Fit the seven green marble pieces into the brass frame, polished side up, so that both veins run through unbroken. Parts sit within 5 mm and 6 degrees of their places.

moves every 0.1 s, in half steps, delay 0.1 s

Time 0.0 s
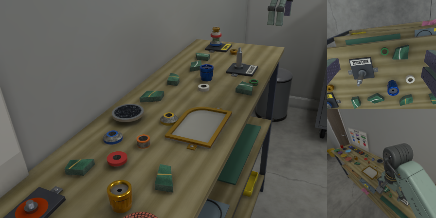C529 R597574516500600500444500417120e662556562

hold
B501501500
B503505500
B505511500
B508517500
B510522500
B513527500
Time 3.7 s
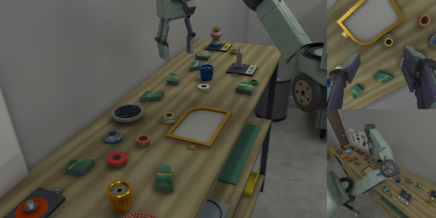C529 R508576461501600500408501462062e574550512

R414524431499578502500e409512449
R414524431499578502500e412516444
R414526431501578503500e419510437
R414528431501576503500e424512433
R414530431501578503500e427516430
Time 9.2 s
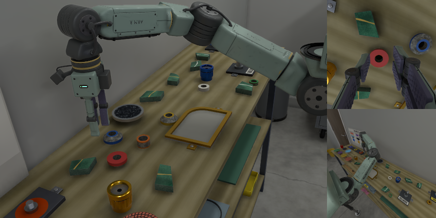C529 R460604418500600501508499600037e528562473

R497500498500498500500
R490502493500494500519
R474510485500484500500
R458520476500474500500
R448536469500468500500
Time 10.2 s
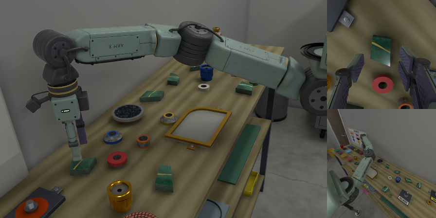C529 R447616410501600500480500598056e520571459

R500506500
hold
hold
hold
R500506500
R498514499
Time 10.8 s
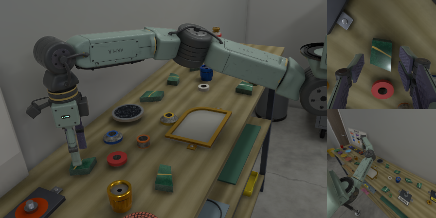C529 R446618410500600500479500598056e520572460

R498528499
R498534499
R500528500
R500516500
hold
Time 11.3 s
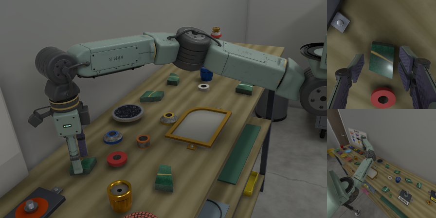C529 R446624410500600500479500598056e519575461

hold
hold
R500500500500500500480
hold
hold
hold
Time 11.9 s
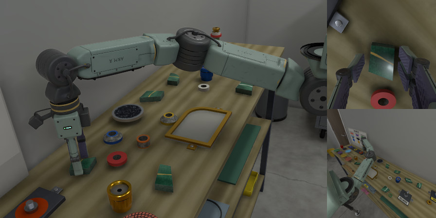C529 R446625410500600500480500598052e519575461

hold
hold
hold
R500500500500500500493
R500500500500500500504
hold
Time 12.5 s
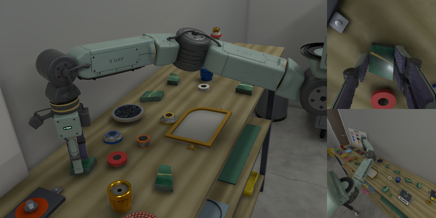C529 R446625410500600500480500598040e519575461

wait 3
R500496500
R500488500
R500468500
R500450500
R505432503
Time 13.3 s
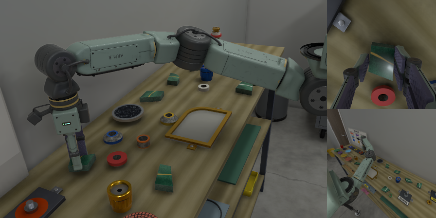C529 R446621410500600500480500598040e520574461

R514424507500502500500
R535428517500508500500
R554446527500512500500
R577468543500518500500
R597486553499522497500
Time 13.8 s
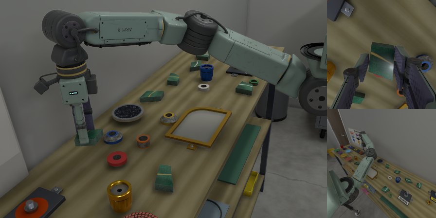C529 R454605414499600500486500599040e524565465

R613496558499526497500e556490616
R614498560499526497500e559502611
R617500563499528497500
R618502562499528497500
R619508560499526497500e576512591
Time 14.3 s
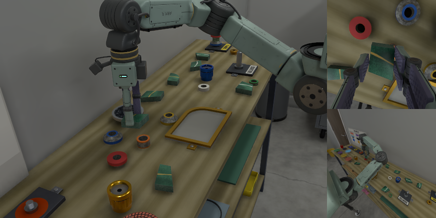C529 R483604429499600500509500600040e540561493

R613514558499526497500e570530585
R601530555499524497500e569532577
R586542547499520497500
R559548531499514497500
R538548519499510497500
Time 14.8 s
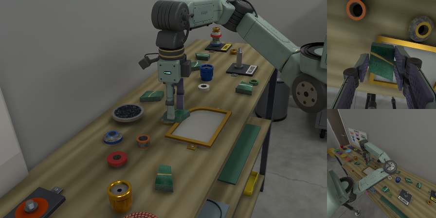C529 R508610442499600500528500596040e559565513

R518534510
R507518505
hold
hold
hold
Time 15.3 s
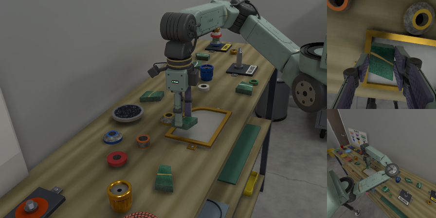C529 R511617444500600500531500595040e563568517

R498502499498500499500
R496504499498500496500
R496512499
R498520499
R500526500
R500528500
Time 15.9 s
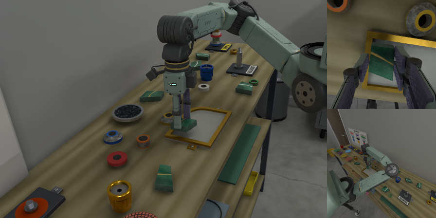C529 R511619444502600499531501595040e562570517

R499524502
R500518500
R500508500
R500506500
hold
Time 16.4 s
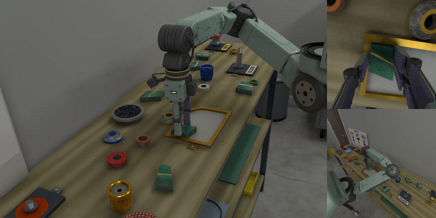C529 R511624444502600499531501595040e562572518

hold
R500506500498500499510
R500506500498500499506
R500504500500500500500
R502500501
hold
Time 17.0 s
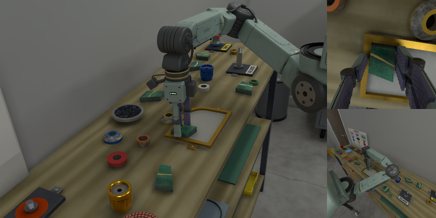C529 R511625444502600498531501595046e561572518

hold
hold
R500494500
R500486500
R501468503500502500500
R507450507500506500526
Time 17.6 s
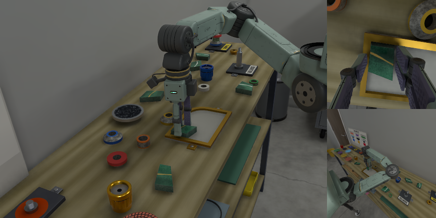C529 R511623444502600499531501595046e562572518

R520436521500514500500
R534434535500526500500e553474515
R552446558500542500500e583480528
R568466574500554500500e610488534
R582484588500564500500e638494537
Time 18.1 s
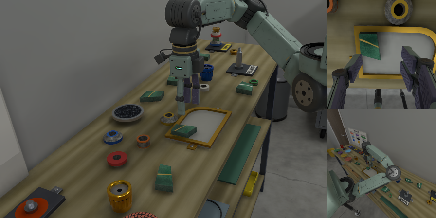C529 R517609451501600498548501588066e573566521

R587496592501566498500e645502529
R590500599501570498500e654508519
R590500599501570498500e656514506
R590502599501572498500e657518491
R589502596501570498500e648520478
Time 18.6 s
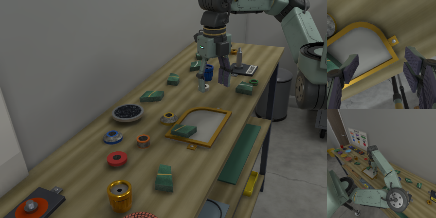C529 R539607475499600498589501546072e611567527

R589506596501570498500e642522467
R588512595502568497500e632526460
R579528583502560497500e618508445
R564542569501550498500e600496440
R547548552501538498500e572502455
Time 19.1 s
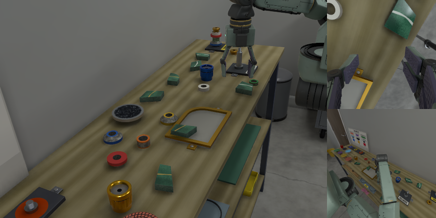C529 R561609498499600499599501489072e646572518

R529546532501524498500e540514477
R511532515
R504518505
hold
R500502500
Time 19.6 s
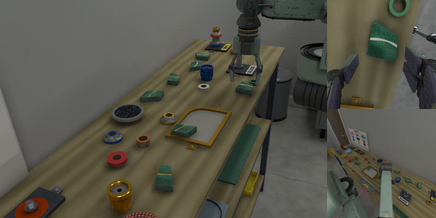C529 R568619506500600499595500470072e657574512

hold
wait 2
R500506500
R499516502
R499528502
R500534500
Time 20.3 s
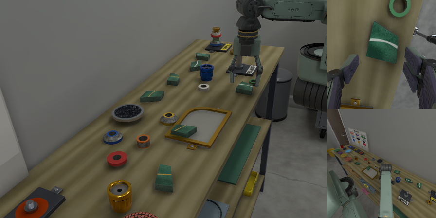C529 R568620506500600500595500470072e657575512

R502526501
R500514500
hold
R500502500
hold
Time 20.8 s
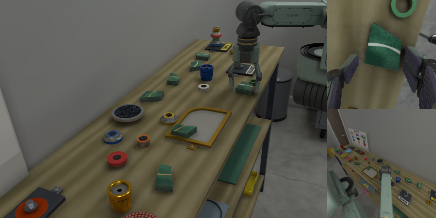C529 R568626506500600500595500470072e658577513

hold
hold
hold
R500500500500500500479
hold
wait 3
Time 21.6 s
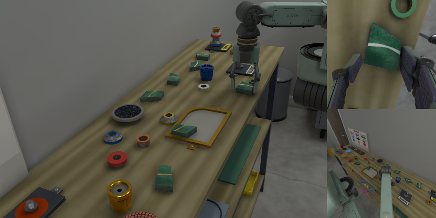C529 R568626506500600500595500470058e658577513

hold
hold
R500500500500500500492
hold
hold
hold
